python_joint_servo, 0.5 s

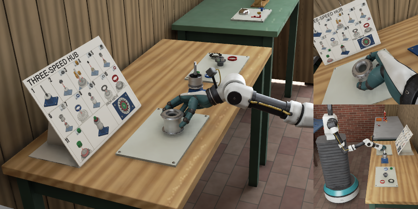R joints 17 5 96 8 -47 64, 625 -225 49, 57 59 -58, 72 -70 0, 75, tips 15 2 124, 24 91 125, 6 92 125, -10 41 66, -21 39 60. Torso joints 307. Base. Camera 428 1012 735, 18 -88 -45, -98 -17 -6
arm.servo_j([0.304, 0.083, 1.668, 0.139, -0.812, 1.109])
arm.gripper.move(0.075)
arm.move_thumb(0.015, 0.002, 0.124)
arm.move_index(0.024, 0.091, 0.125)
arm.move_middle(0.006, 0.092, 0.125)
arm.move_ring(-0.010, 0.041, 0.066)
arm.move_little(-0.021, 0.039, 0.060)
torso.move(0.307)
base.move(0.000, 0.000, 0.000)

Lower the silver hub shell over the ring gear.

arm.servo_j([0.302, 0.085, 1.668, 0.140, -0.810, 1.110])
arm.gripper.move(0.061)
arm.move_thumb(0.015, 0.009, 0.124)
arm.move_index(0.024, 0.083, 0.125)
arm.move_middle(0.006, 0.084, 0.125)
arm.move_little(-0.021, 0.039, 0.059)
